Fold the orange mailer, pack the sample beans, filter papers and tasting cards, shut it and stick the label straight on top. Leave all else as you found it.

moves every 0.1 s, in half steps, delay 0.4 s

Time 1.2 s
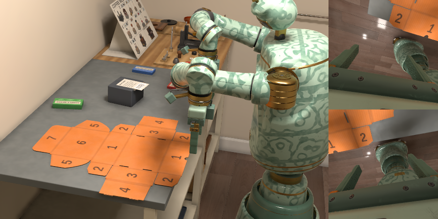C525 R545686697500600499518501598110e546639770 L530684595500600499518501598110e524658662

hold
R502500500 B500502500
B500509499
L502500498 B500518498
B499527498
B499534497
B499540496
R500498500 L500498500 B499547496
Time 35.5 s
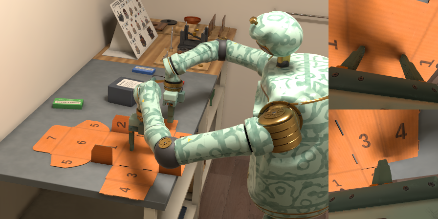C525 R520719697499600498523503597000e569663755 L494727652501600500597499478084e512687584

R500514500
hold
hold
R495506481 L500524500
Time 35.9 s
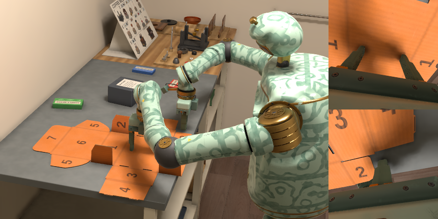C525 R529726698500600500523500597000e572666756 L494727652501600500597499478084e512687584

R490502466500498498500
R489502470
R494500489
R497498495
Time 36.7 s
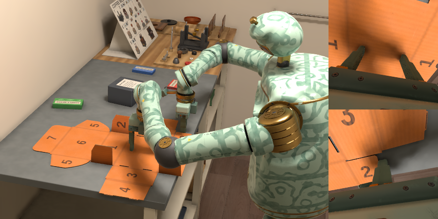C525 R528726694500600501522499598000e567666754 L494727652501600500597499478084e512687584

R496476489468500506500
R495472485460500509500
R493474480460500509500
R493476474460500509500
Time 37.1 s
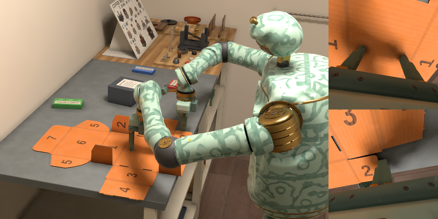C525 R528723693500600497522503597000e569665755 L494727652501600500597499478084e512687584

R492478468464500507500
R489482459475500505500
R486484455487500502500
R484486446
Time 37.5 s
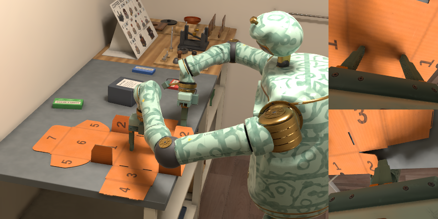C525 R527717691493595470521531593000e580668760 L494727652501600500597499478084e512687584

R482490435
R480506421
R479526417e434528453
R482544432
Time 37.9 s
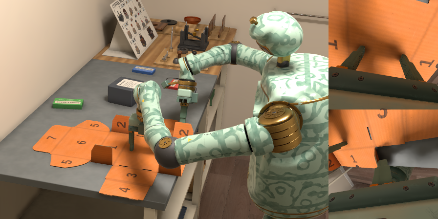C525 R524713679492591459520542589000e577669759 L494727652501600500597499477084e512687584

R488554455
R494546478
R497528493500500502500
R498512498
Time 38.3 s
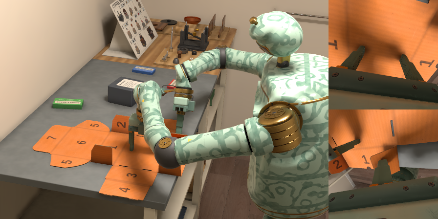C525 R521718665492591459520542589000e563673749 L494727652501600500597499477084e512687584

R498502498
R499476504502500498500
R501450516507500497500
R504436542515500497500
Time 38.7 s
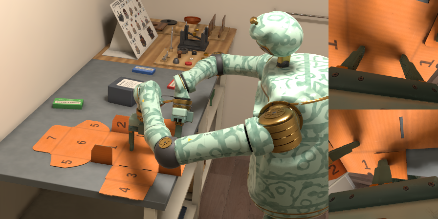C525 R521723662491591459520542589000e562677747 L494727652501600500597499477084e512687584

R513436559519500495500
R533444561526500493500
R552460550530500491500
R563488524532500492500
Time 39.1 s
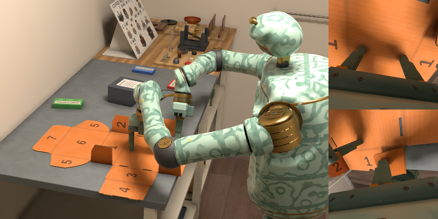C525 R522713667492594466521535591000e561669749 L494727652501600500597499477084e512687584

R564518496532500492500
R557546480528500493500
R543562479522500494500
R523564488513500496500e469532470
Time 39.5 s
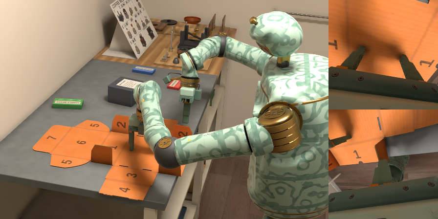C525 R532706675496599483522517596000e563656751 L494727652501600500597499477084e512687584

R505556497
R498534502
hold
hold
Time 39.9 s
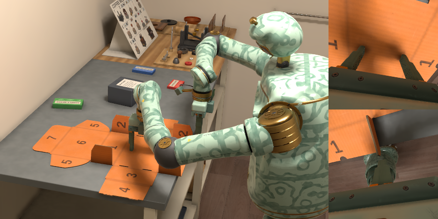C525 R541718671500600500522500597000e554657743 L494727652501600500597499477084e512687584

hold
hold
hold
R496502501
R494502501
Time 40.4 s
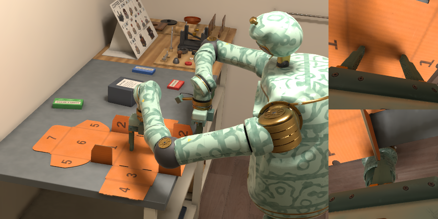C525 R541722671500600500522500597000e554661742 L494727652501600500597499477084e512687584

hold
R498500502
hold
R496500501
R487500504
R478498506
R478488506
R483476505
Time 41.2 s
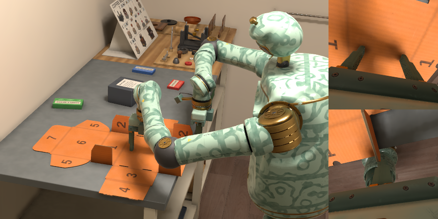C525 R540722671500600500523500597000e554661742 L494727652501600500597499477084e512687584

R478466506
R470462507
R460460509
R449462513
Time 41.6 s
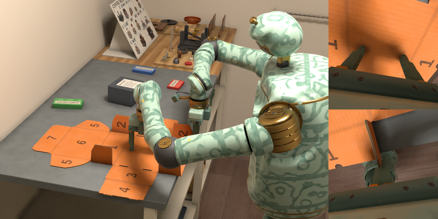C525 R538720672501600500522500597000e554659743 L494727652501600500597499477084e512687584

R440470515
R434478516
R430490517e490508490
R434504516
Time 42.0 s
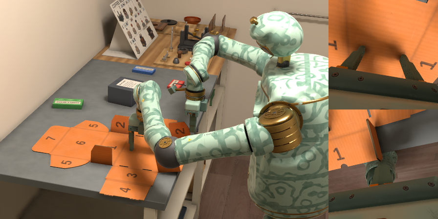C525 R533712673501600499522500597000e554653742 L494727652501600500597499478084e512687585

R448512515502500500500
R463510511
R478488508501500504500
R482464507502500509500
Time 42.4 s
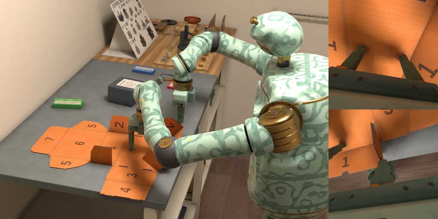C525 R520706676500600499522501597000e552652741 L494727652501600500597499478084e512687584

R455458510503500515500
R422474516505500517500
R402494522505500517500
R396504525505500517500
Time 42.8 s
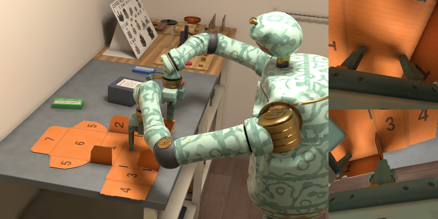C525 R514704677498600500522501597000e552650740 L494727652501600500597499478084e512687584

R393508527505500519500
R392508524505500519500
R394510525505500519500
R394512525505500517500
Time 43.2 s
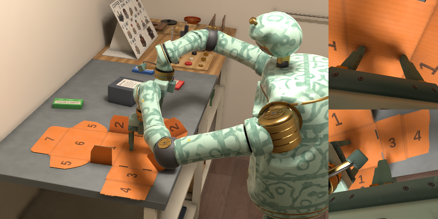C525 R498699681487599503522500597000e549650736 L494727652501600500597499478084e512687584

R398522524503500515500
R402536522502498511500
R421562518500498502500
R445580512499500496500
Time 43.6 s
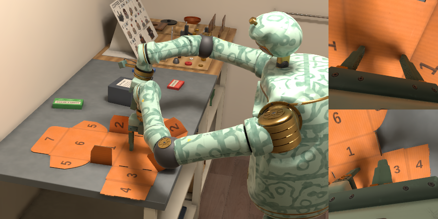C525 R476700686475597506523500597000e544655729 L494727652501600500597499478084e512687584

R472580507499500494500
R496568501499500496500
R511542498498500498500
R517516495
